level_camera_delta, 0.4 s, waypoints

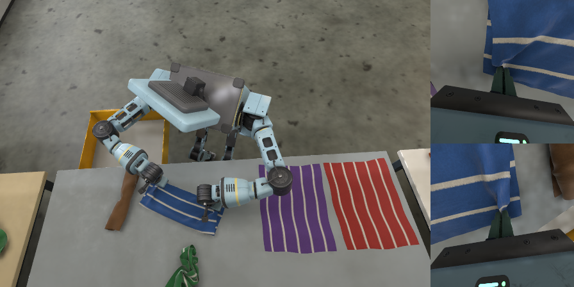R -354 1180 367, -13 99 7, -90 -15 42, 2. L -63 1179 240, 14 99 -6, -91 15 40, 2. Base. Camera 2000, -4 89 45, 100 5 0

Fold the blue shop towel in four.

R501503501498500498498 L501503501501500502498 B500500500
